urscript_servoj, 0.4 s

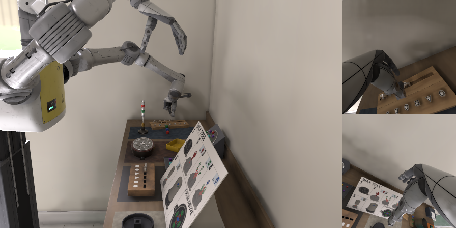R joints 105 64 -53 97 -94 101 -125, 558 -152 1358, 0 0 -100, 100 0 0, 104, tips 9 -10 133, 25 112 135, 7 113 135, -11 113 131. L joints 72 74 -107 59 -105 75 -59, 546 703 864, -4 10 -99, 39 -92 -10, 9, tips 17 -33 123, 18 -69 124, 6 -47 80, -11 -43 71. Torso joints 741. Base. Camera 642 -1147 1468, -5 95 -31, 100 6 2
servoj([1.8358, 1.1243, -0.9272, 1.6894, -1.6378, 1.7642, -2.1764]) # right
rq_move(0) # right
set_thumb([0.009, -0.010, 0.133]) # right
set_index([0.025, 0.112, 0.135]) # right
set_middle([0.007, 0.113, 0.135]) # right
set_ring([-0.011, 0.113, 0.131]) # right
servoj([1.2562, 1.2969, -1.8677, 1.0321, -1.8275, 1.3141, -1.0276]) # left
rq_move(232) # left
set_thumb([0.017, -0.033, 0.123]) # left
set_index([0.018, -0.069, 0.124]) # left
set_middle([0.006, -0.047, 0.080]) # left
set_ring([-0.011, -0.043, 0.071]) # left
set_torso([0.741])
set_base([0.000, 0.000, 0.0000])

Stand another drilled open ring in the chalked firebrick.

servoj([1.8358, 1.1246, -0.9271, 1.6897, -1.6370, 1.7648, -2.1764]) # right
servoj([1.2354, 1.2808, -1.8666, 1.0134, -1.8308, 1.2954, -1.0196]) # left
set_base([0.000, 0.000, 0.0002])
